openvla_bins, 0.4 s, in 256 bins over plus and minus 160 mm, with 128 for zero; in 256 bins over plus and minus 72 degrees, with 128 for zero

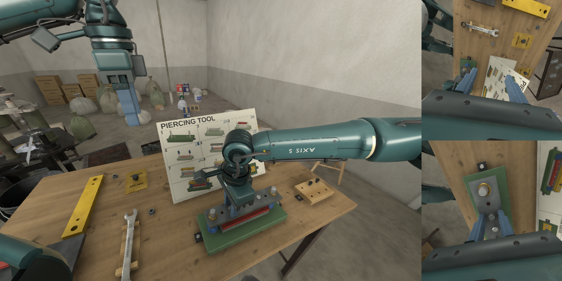R 58 191 405, 0 85 53, -36 -49 79, 29. L -172 -60 316, 0 85 53, -37 -49 79, 62. Base. Camera 473, 0 -85 -53

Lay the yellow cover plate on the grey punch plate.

137 102 110 128 128 128 66 107 144 141 128 116 120 143 128 128 128
